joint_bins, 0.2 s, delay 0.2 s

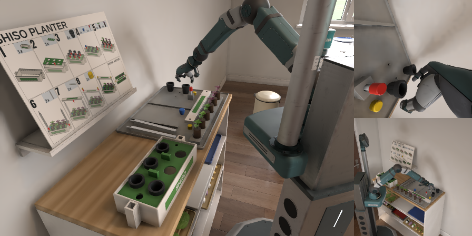R joints -21 46 87 2 -44, 717 241 943, 40 -29 -87, 58 82 0, 39, tips 14 10 124, 15 84 125, 6 43 74. Torso joints 649. Base. Camera -497 587 1438, 84 -20 -51, -25 -97 -4

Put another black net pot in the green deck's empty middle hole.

128 128 128 128 128 103 128 128 128 128 128 128 128 128 128 128 128 128 128
